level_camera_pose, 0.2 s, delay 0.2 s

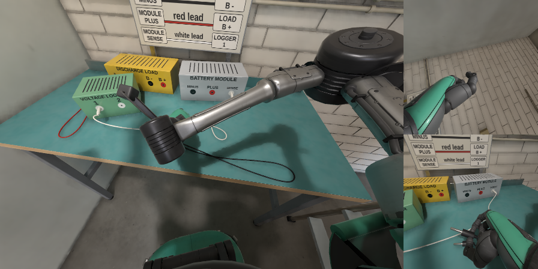R -96 319 301, -47 80 37, 59 -3 81, 3, tips 18 34 106, 18 59 108, 6 45 62, -10 43 56, -22 42 51. L -213 -347 134, 58 -51 63, 75 3 -66, 0, tips 53 -88 73, 17 -80 125, 4 -87 125, -13 -88 121, -28 -92 108. Base. Head -12 40. Camera 399, 3 76 65, 100 -4 0
R476580325453580537559497581003t500500500i500500500m500500500r500500500l500500500 L447413284558449563575503434000t500500500i500500500m500500500r500500500l500500500 B500500500 E500500

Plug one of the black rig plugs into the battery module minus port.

R481580340453564561585515550000t499505497i502492496 Lt499500500r499500500l500499499
